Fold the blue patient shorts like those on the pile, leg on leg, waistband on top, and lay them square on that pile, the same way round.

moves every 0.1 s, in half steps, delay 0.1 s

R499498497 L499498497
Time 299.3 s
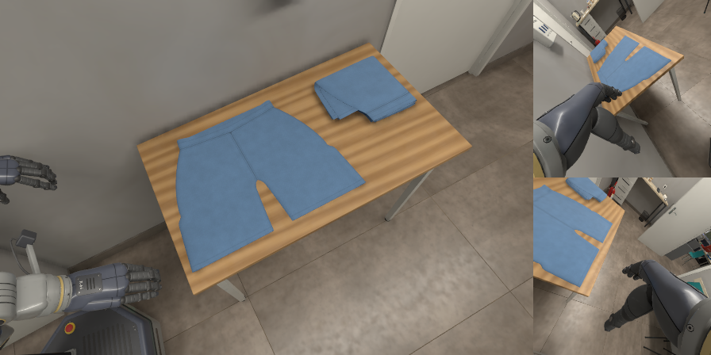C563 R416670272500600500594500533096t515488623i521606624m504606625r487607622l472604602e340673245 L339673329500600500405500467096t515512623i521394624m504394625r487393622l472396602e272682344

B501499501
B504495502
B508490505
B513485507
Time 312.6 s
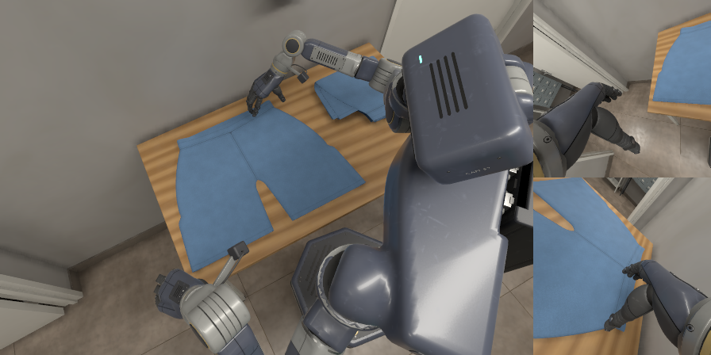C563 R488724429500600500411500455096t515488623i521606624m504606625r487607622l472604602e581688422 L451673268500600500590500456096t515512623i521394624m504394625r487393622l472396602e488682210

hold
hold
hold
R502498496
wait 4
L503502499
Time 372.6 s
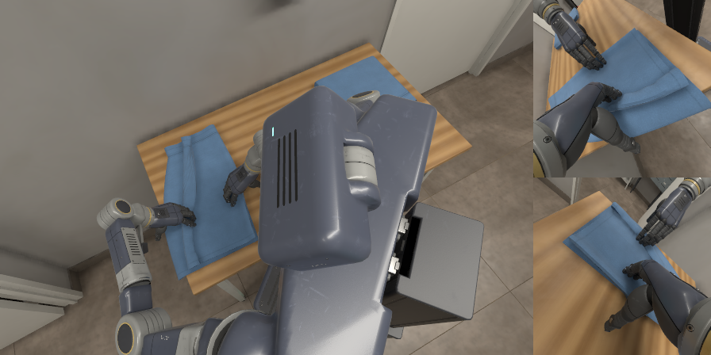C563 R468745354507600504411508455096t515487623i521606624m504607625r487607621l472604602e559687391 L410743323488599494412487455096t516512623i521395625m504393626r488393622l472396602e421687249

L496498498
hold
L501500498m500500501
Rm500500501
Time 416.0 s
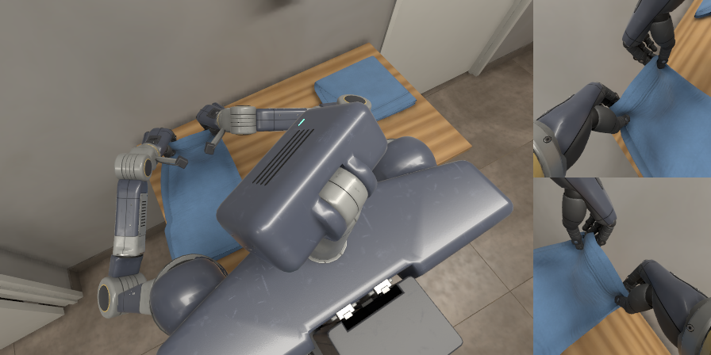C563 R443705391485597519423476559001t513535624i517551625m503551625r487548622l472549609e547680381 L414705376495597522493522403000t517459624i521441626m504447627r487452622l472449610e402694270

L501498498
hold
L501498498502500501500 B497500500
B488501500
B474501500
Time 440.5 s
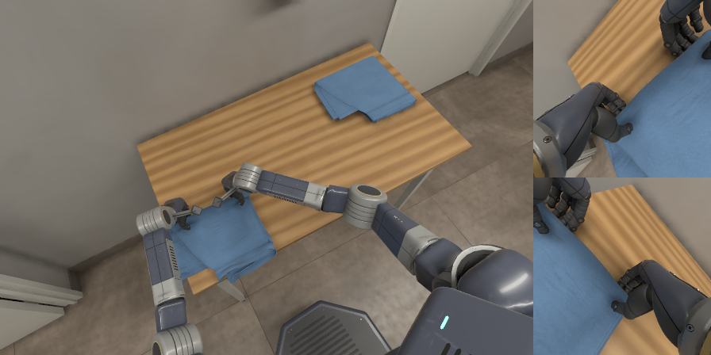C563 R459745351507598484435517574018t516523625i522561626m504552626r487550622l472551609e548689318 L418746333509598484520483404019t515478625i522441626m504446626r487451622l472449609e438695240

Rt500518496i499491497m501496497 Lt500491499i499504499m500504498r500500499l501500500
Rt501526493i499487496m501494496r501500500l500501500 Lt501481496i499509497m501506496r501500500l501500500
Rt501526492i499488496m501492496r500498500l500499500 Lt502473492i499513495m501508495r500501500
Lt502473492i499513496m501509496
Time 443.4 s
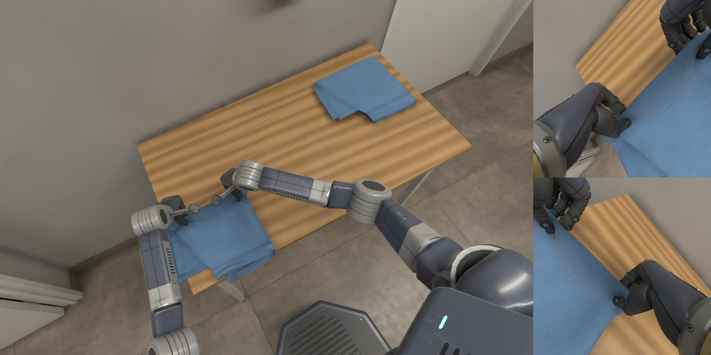C563 R460735349506599485435515575004t517532624i521553625m503549626r487548622l472549609e552687321 L420735330508599486521485403003t516467624i520448626m505450627r487453622l473451609e436695237

R508470488 L506468488
R507474490502500501500 L507472490
R505480494 L505480494503500499500
L503490495
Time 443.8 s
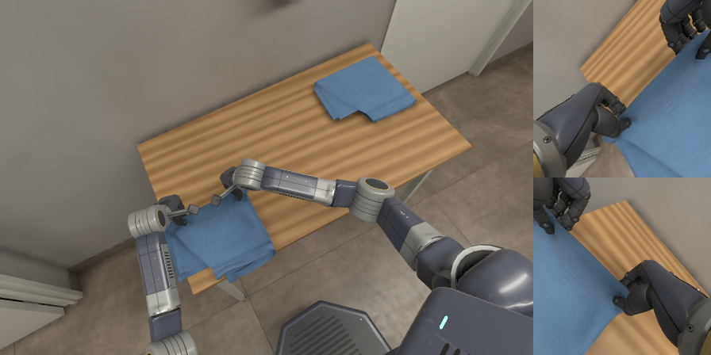C563 R461729347505599486435514575004t517532624i521553625m503549626r487548622l472549609e553687321 L421729328508599487520486403003t516467624i520448626m505450627r487453622l473451609e435695236

hold
hold
hold
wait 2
R507486490 L506486492
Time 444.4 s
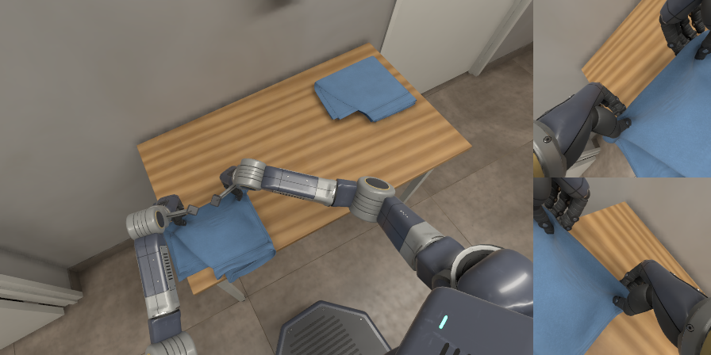C563 R461728347505599486435514575004t517532624i521553625m503549626r487548622l472549609e553686321 L421728328508599488520486403003t516467624i520448626m505450627r487453622l473451609e435696235

R511474483501500503500 L511474483502500501500
R514464478503500504500 L512466477504500502500
R515462476503500504500 L513462475
R516458474504500502500e509492509 L514458473504500502500
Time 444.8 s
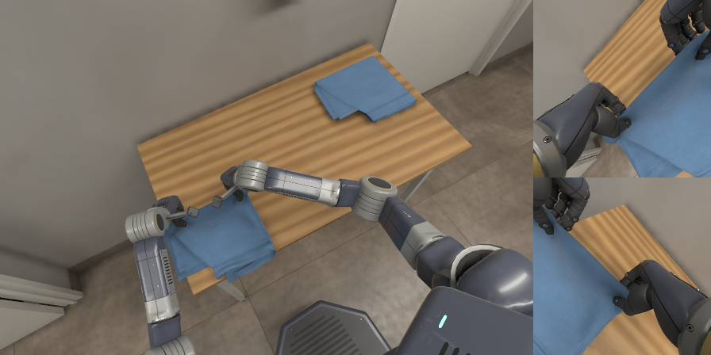C563 R463722343504599488435512575004t517532624i521553625m503549626r487548622l472549609e555687322 L422723325507599490521488403003t516467624i520448626m505450627r487453622l473451609e435697233

R514454473504502502500e509488509 L515456472504500500500
R515450472503500504500 L515452472504500500500
R517450471503500504500 L516448470504500500500
R517446471503500504500 L517446471504500500500e488492489
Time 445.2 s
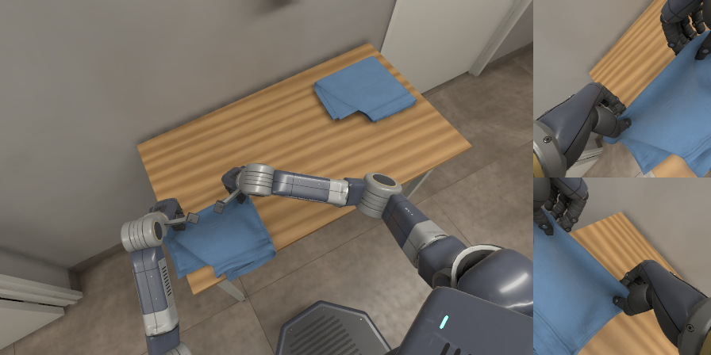C563 R466713338501600490435508575004t517532624i521553625m503549626r487548622l472549609e557685324 L425713319507600493521492403003t516467624i520448626m505450627r487453622l473451609e434697229

R517444471505500503500 L516444470504500502500
R516442470505500503500 L516442470504502502500
R516442470503500504500 L517440468506502501500
R516442470503500504500e494478511 L516442470506500501500
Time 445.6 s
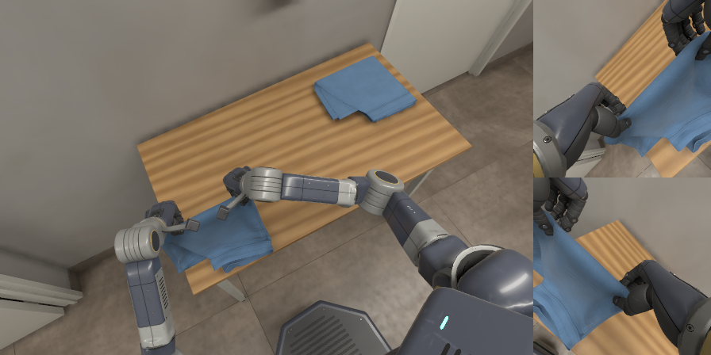C563 R469701332499600494435504576004t517532624i521553625m503549626r487548622l472549609e557683325 L428701313506600497520496402003t516467624i520448626m505450627r487453622l473451609e432695227

R517444473504500505500e494476511 L514444473504500500500
R515450476 L514450478504500500500
R515456481503500504500 L513456480504500502500
R513460484504500505500 L512462481504500502500
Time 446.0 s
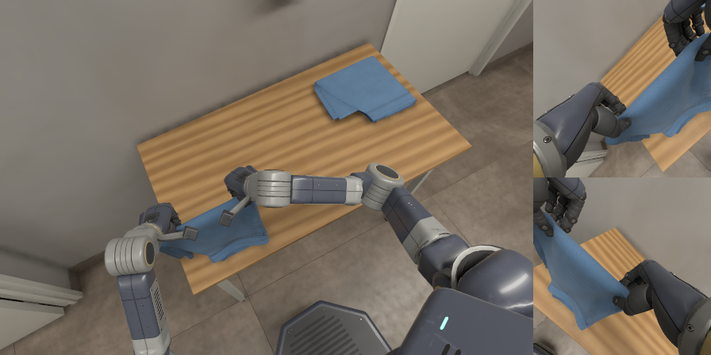C563 R471689326496600496435500576004t517533624i521553625m503549626r487548622l472549609e556678327 L431690308505600501520500402003t516467624i520448626m505450627r487453622l473451609e429693227

R512464486 L512464486506500501500
R512468486504500502500t501524491 L511468488
R511472488504500502500 L511472488504500500500
R509476491503500504500 L510476489
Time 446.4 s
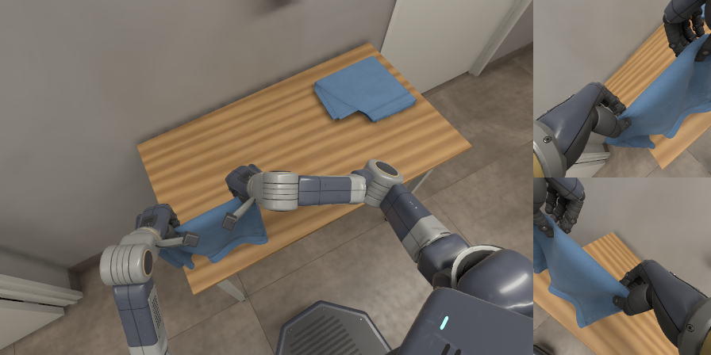C563 R474682323494600500435496576004t517533624i521553625m503549626r487548622l472549609e554676328 L433683305504600505520504402003t516467624i520448626m505450627r487453622l473451609e428691227

R508480493503500504500 L508480493504500502500
R509484496 L509484496
R506486497502500501500 L506486497502500501500
hold
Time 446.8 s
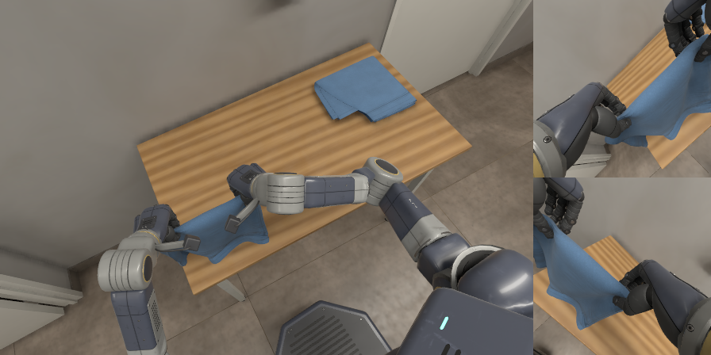C563 R475679322492600501435494576004t517533624i521553625m503549626r487548622l472549609e554675328 L434679304503600507520506402003t516467624i520448626m505450627r487453622l473451609e428690228

R504496497 L504496497
hold
hold
hold
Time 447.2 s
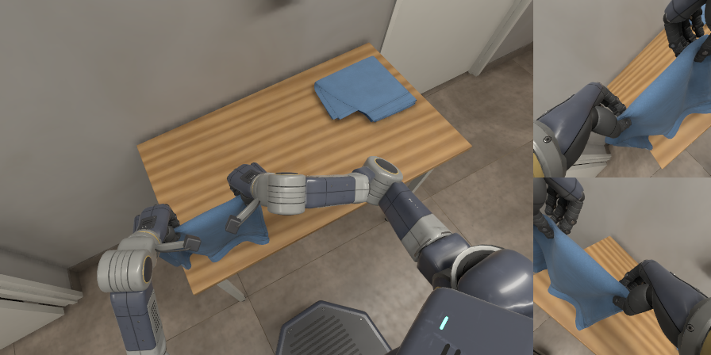C563 R475678322492600502435493576004t517533624i521553625m503549626r487548622l472549609e554674328 L434678303503600508520507402003t516467624i520448626m505450627r487453622l473451609e428690228

hold
hold
hold
hold
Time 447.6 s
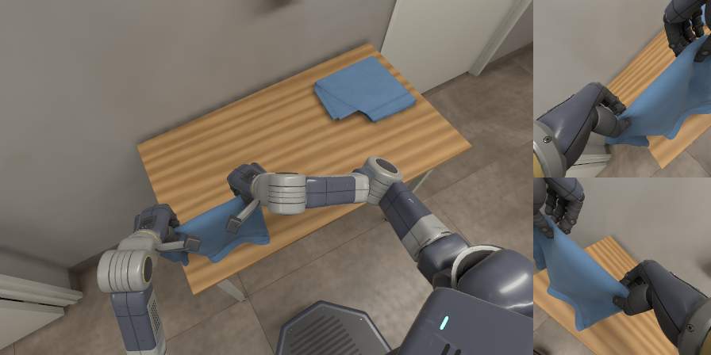C563 R475678322492600502435493576004t517533624i521553625m503549626r487548622l472549609e554674328 L434678303503600508520507402003t516467624i520448626m505450627r487453622l473451609e428690228

hold
hold
hold
hold
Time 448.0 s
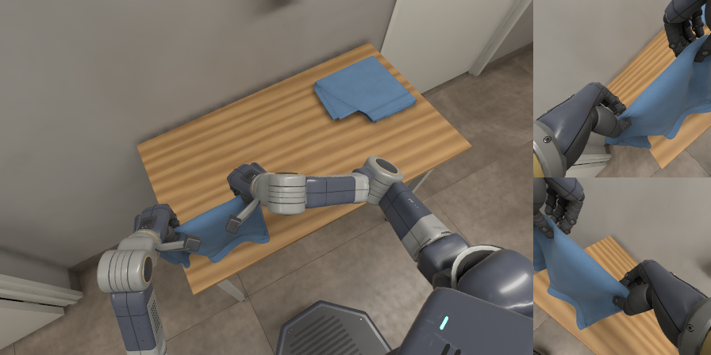C563 R475678322492600502435494576004t517533624i521553625m503549626r487548622l472549609e554674328 L434678303504600507520507402003t516467624i520448626m505450627r487453622l473451609e428690228

hold
hold
hold
hold
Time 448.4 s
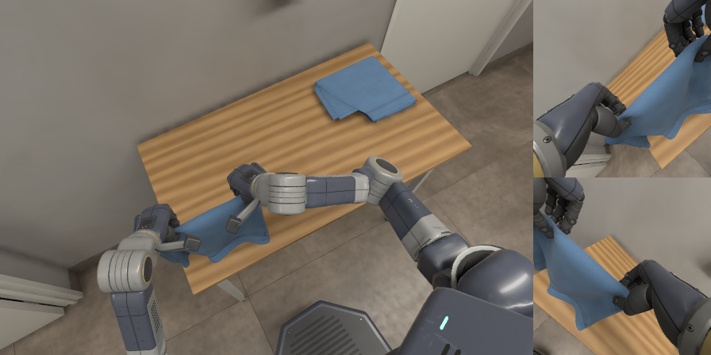C563 R475678322492600502435494576004t517533624i521553625m503549626r487548622l472549609e554674328 L434678303504600507520507402003t516467624i520448626m505450627r487453622l473451609e428690228

hold
hold
hold
hold
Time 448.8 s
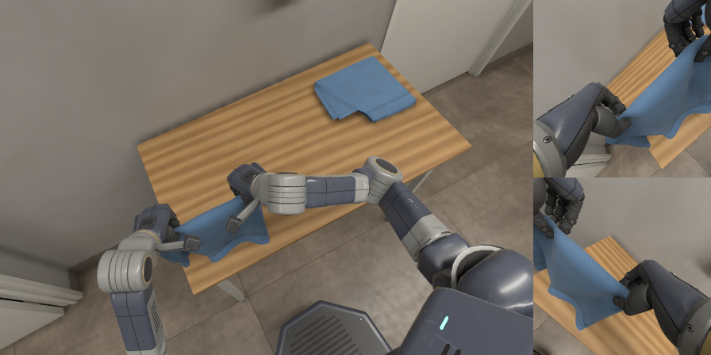C563 R475678322492600502435494576004t517533624i521553625m503549626r487548622l472549609e554674328 L434678303503600507520507402003t516467624i520448626m505450627r487453622l473451609e428690228

R504498500
R512498499501498503500 L510498498502500501500e497498496
R518498500 L519498498
R526498502502498501500e524504506 L528498499502498501500
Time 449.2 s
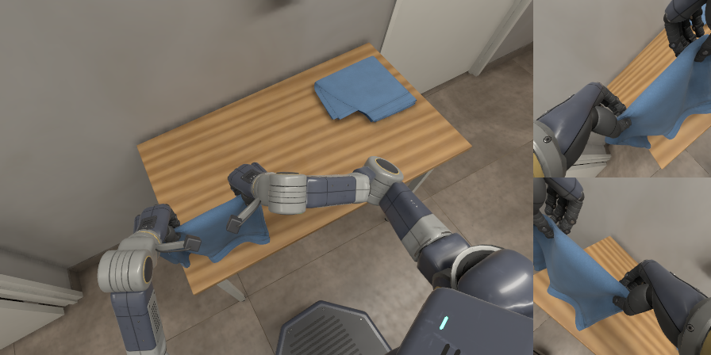C563 R476678322491600502435493575004t517533624i521553625m503549626r487548622l472549609e556675328 L435678303503600508520507402003t516467624i520448626m505450627r487453622l473451609e427690227

R532498503504498502500e530504507 L535498498504496500500
R537498503503496504500 L539498498504496500500
R541498503503496504500 L544498498504496502500
R546498503503496504500 L548498498504496502500
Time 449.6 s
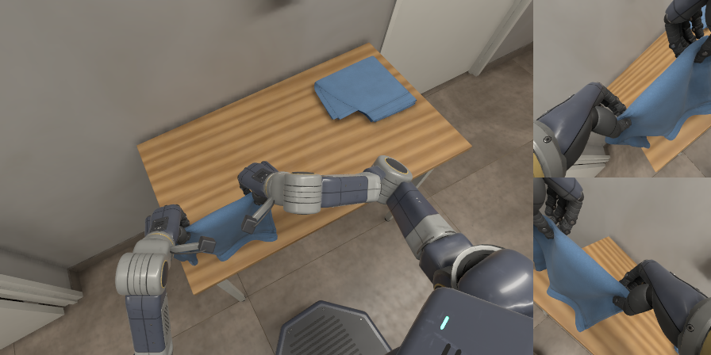C563 R482678323489599504433490574004t517533624i521553625m503549626r487548622l472549609e563678329 L443678303503599511523510403003t516467624i520448626m505450627r487453622l473451609e429691229

R550498503503496504500 L550498499504496502500
R552498504503496504500 L553498498506496501500
R554498505504496505500 L557498498506496501500
R555498506504494505500 L560498497505496503500
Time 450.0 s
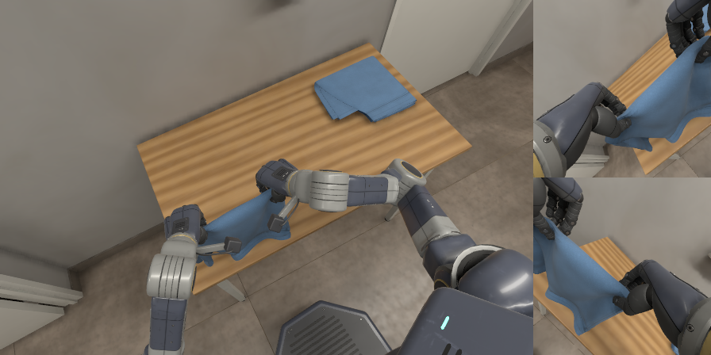C563 R493678325486599506431486571004t517533624i521553625m503549626r487548622l472549609e573683328 L454678304501599515526514404003t516467624i520448626m505450627r487453622l473451609e432692233

R555498506503494504500e556518491 L560498497505496503500e506494528
R555498506504496502500 L560498497506494501500e499484524
R555498503505496503500 L557498498504494500500e492474525
R550498503504496505500 L553498498504496500500e490468524
